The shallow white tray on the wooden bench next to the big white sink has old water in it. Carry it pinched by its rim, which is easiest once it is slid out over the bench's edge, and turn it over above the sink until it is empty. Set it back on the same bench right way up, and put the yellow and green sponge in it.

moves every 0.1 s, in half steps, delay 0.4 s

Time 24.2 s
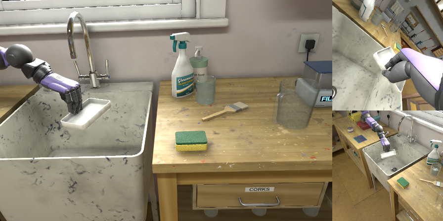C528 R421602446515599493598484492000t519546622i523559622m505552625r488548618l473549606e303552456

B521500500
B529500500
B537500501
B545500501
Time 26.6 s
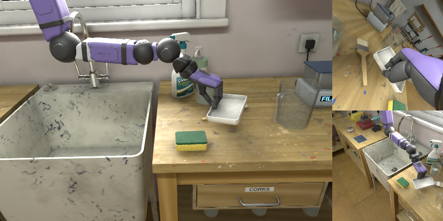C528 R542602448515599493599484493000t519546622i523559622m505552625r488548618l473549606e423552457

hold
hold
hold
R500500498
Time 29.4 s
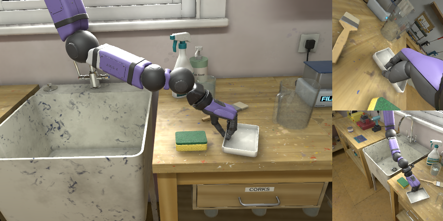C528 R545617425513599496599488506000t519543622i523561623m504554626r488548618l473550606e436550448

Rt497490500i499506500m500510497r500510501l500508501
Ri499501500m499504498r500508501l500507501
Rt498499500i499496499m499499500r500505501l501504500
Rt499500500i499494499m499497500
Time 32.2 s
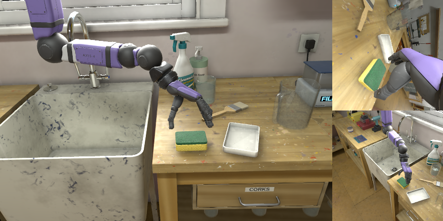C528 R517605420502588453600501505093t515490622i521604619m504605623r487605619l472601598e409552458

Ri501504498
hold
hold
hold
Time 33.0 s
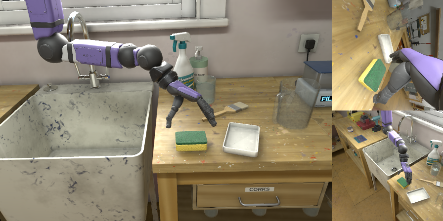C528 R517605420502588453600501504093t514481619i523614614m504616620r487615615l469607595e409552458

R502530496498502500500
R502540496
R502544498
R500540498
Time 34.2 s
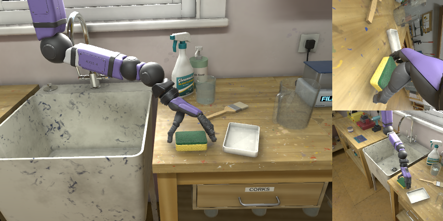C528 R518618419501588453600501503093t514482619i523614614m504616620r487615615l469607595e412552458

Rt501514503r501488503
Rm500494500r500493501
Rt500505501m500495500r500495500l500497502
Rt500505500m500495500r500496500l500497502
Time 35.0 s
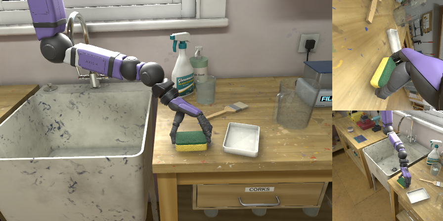C528 R518618419501588453600501503089t515495622i522601620m504598623r487597619l472597601e412552458

Rt501516500m500495500r500497500l500498501
Rt501514500i500493502m500494501r500496500l500498501
Rt501516498i500490502m500490500r500495500l500497501
Rt500511499i500492502m500492500r500492500l500495502
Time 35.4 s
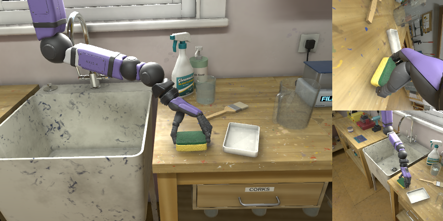C528 R518618419501588453600501503080t515502623i521598621m504596623r487596619l472595602e412552458

Rt500507499i500495501
R500500500t499503500r500494500l500496502
R500492500t499502500i500498501
R500480502t499503500m501497500
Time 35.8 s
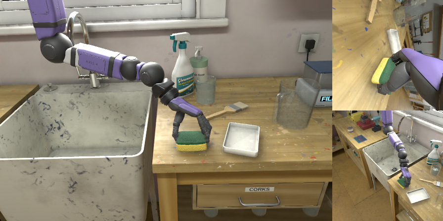C528 R518618419501588453600501503069t516509622i521594622m504591623r487592619l472591603e412552458

R500464502t500504500i500499500
R500456502t500504500m500498500
R500460500
R498474500t499504500
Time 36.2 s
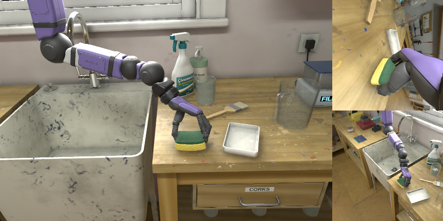C528 R518616419501588453600501503073t515504622i521594622m504590623r487589619l472587605e412552458

R498488500
R500496500t499504500
hold
Rt499504500
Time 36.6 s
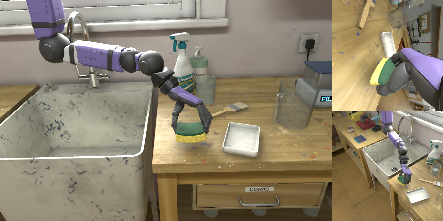C528 R518608419501588453600501503074t516503622i521594622m504590623r487588619l472587605e410552458

R500500500500498500500
R506500501500492500500i500499500
R514500501500486500500
R530498501500474500500
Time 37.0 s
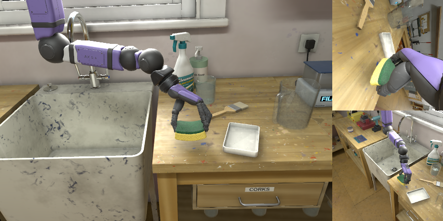C528 R518608419501588453600501503075t516503622i521594622m504590623r487588619l472587605e410552458

R543496504500460500500
R555494503500450500500
R560496502500444500500
R562496502500442498500
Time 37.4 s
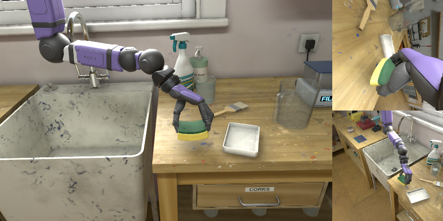C528 R521608419506588453599501514075t516502622i521595622m503590623r487588619l472587605e412552458

R562496502502442500500
R562496502502440500500
R564494502502440500500
R562496502502440500500
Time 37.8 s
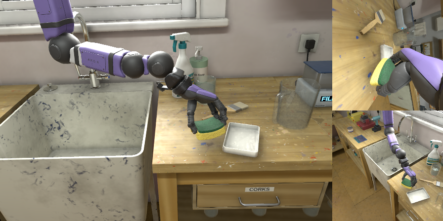C528 R534607420524588458586501551075t516502622i521595622m503590623r487588619l472587605e424552454

R564498502500442502500
R554506501500452502500
R542516502502462500500
R524530502502474500500
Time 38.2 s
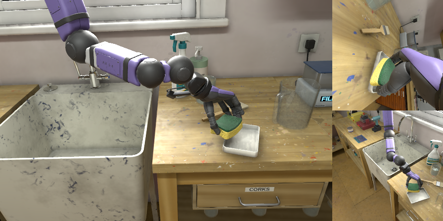C528 R547606422539588472557501582075t516502622i521595622m503590623r487588619l472587605e444546438

R514538501
R502544504
R498536502
R500522500
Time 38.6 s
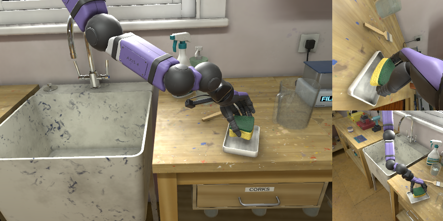C528 R557609422545588485531501595075t516502622i521595622m503590623r487588619l472587605e463533426

hold
R498504500
hold
hold
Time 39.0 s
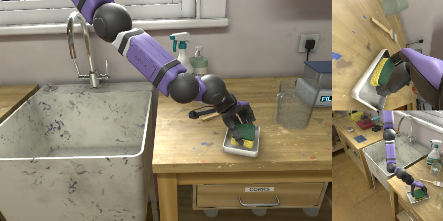C528 R557616422546588485530500595076t516502622i521595622m503590623r487588619l472587605e468528423

hold
Rt498494500i500505499m501507500r500503500l501504498
Rt498493500i501504499r501499501l502504498
Rt498493500i501504499m501507500r501499501
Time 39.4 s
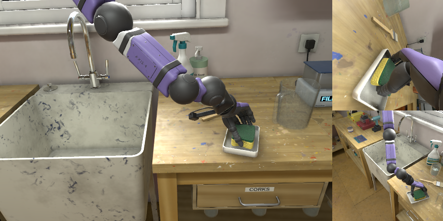C528 R557616422545588485530500595076t515502622i521595621m503590623r487588619l472587605e468528423

Rt498494499i501504499m500507499r501498501l500505498
Rt498495499i500504499m500507499r500500501l499505498
Rt498495498i500504498m500506499r500501501l499505498
Rt499496499i500504499r500501500l499505498
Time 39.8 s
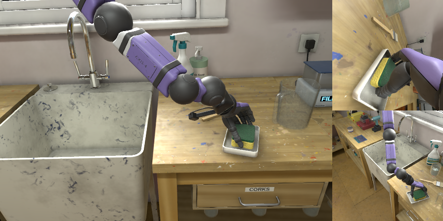C528 R557617422545588485530500595089t514494622i521600620m504597623r488591620l474591603e468528423

Rt499497499i500504498m500503500r500502500
Ri500504498r500502500l499503498
Ri500502499m500502500l499503498
Rm500502500r500501500l499503498
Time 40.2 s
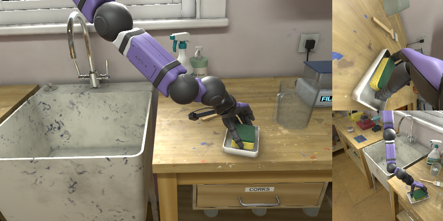C528 R557617422545588485530501595093t513488621i522605619m504604622r488593620l472597601e468528423

Rr500501500l499503498
R500498500i500499500m500502500r500502500l500503498
R500492500i500498501l500502499
R500484500i500498501l501500500
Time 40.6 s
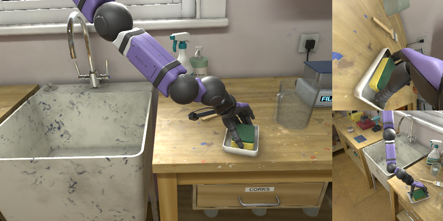C528 R557617422545588485530501595093t512486620i522608617m504607622r488595620l471601599e468528423

R500468500i500498501r500502500l500499500
R500452500i500502499l500501500
R494440501l499500500
R486434501i500502499r500502500l500498501
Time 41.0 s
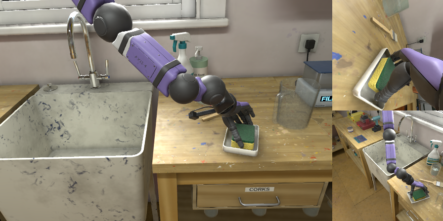C528 R557615422545588485530501595093t512486620i522606618m504609622r488597620l471604597e467530424

R482438504i500499500l500499500
R480448504i500498501r500502500l500499500
R484462503i500497501r500503499l501498501
R490478503l501498501
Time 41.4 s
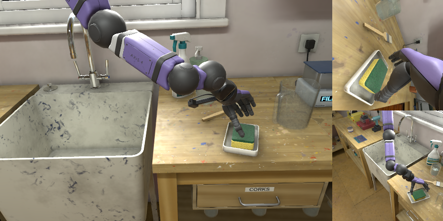C528 R556603423545588485530501595093t512486620i522608617m504609622r488599620l471603598e462534426

R496490502i500500501r500503499l501498501
Ri500499500r500501500l500498501
Ri500499500l500498501
Ri500502499
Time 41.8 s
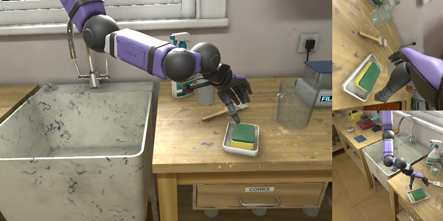C528 R552594423545588485530501595093t512486620i522605618m504609622r487602620l472600598e458537427

Ri500499500r500501500
Ri500498501r500502500
hold
Rr500503499
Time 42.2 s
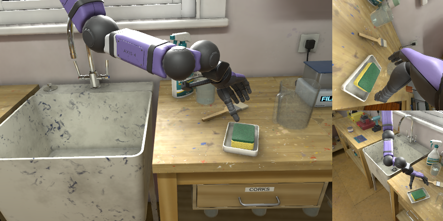C528 R552594423545588485530501595093t512486620i522604618m504609622r487603620l472598599e458537427

Ri500501500r500503499
Ri500502499
Ri500503499
Ri500503499r500501499
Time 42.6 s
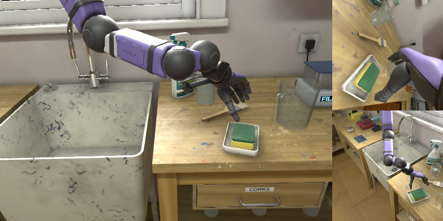C528 R552594423545588485530501595093t512486620i521603619m504609622r487606619l472598600e458537427

Ri500501500r500502499
Ri500502499r500501500
Rr500499500
hold
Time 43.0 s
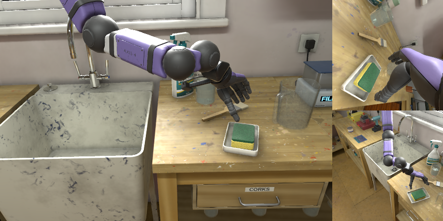C528 R552594423545588485530501595093t512486620i522606618m504609622r487608618l472598600e458537427

Rr500499500
hold
Rr500499501
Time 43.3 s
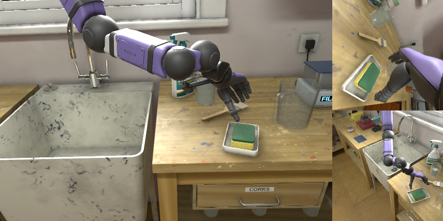C528 R552594423545588485530501595093t512486620i522607618m504609622r487609618l472598600e458537427

hold
Rr500501500
hold
Rr500503499
Rr500503499
hold
Rr500502499
done
